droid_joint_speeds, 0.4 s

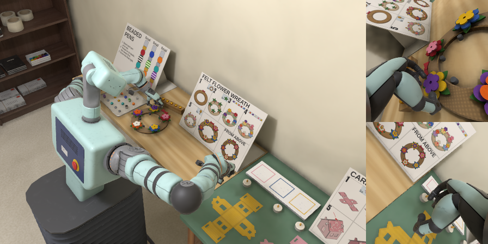R joints 76 118 -83 133 75 -38 57, 423 -385 112, 1 0 -100, 99 10 1, 21, tips 13 16 91, 14 63 91, 5 37 62. L joints 42 62 -28 96 108 -71 -15, 538 254 22, 2 -3 -100, -49 87 -4, 21, tips 14 -15 90, 14 -62 92, 5 -36 60. Torso joints 174. Base. Camera -312 -992 1253, 48 57 -66, 77 -64 0

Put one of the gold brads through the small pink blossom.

[0.00, 0.00, 0.00, 0.00, 0.01, 0.00, -0.01, 0.74, 0.000, 0.000, 0.000, 0.000, 0.000, 0.000, 0.000, 0.000, 0.000, 0.06, 0.02, 0.02, 0.05, -0.04, -0.04, 0.20, 0.77, 0.000, -0.004, 0.000, 0.001, 0.005, 0.000, 0.000, 0.000, 0.000, -0.001, 0.000, 0.000, 0.000]
